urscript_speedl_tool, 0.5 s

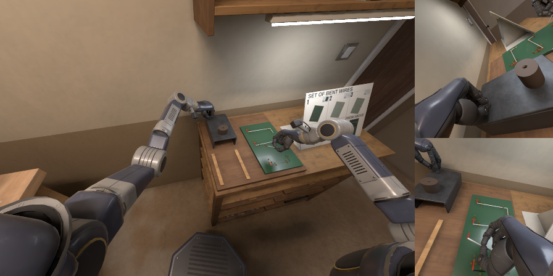R 311 514 386, -39 91 -16, 4 19 98, 0, tips 18 38 106, 20 51 108, 6 45 63, -10 42 56, -22 42 51. L 17 524 611, 26 95 15, -84 30 -46, 0, tips 15 -49 121, 22 -54 127, 4 -49 124, -12 -51 122, -27 -53 109. Base. Camera 622, 0 75 66, 100 0 0

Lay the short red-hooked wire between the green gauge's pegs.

speedl(in_tool([-0.094, -0.044, 0.059, -0.29, -0.43, -0.56]), a=5) # right
rq_move(253) # right
set_thumb([0.000, 0.000, 0.000]) # right
set_index([0.000, 0.000, 0.000]) # right
set_middle([0.000, 0.000, 0.000]) # right
set_ring([0.000, 0.000, 0.000]) # right
set_little([0.000, 0.000, 0.000]) # right
speedl(in_tool([0.001, 0.000, 0.000, 0.00, 0.00, 0.00]), a=5) # left
rq_move(255) # left
set_thumb([0.000, 0.000, 0.000]) # left
set_index([0.000, 0.000, 0.000]) # left
set_middle([0.000, 0.000, 0.000]) # left
set_ring([0.000, 0.000, 0.000]) # left
set_little([0.000, 0.000, 0.000]) # left
set_base([0.000, 0.000, 0.000])
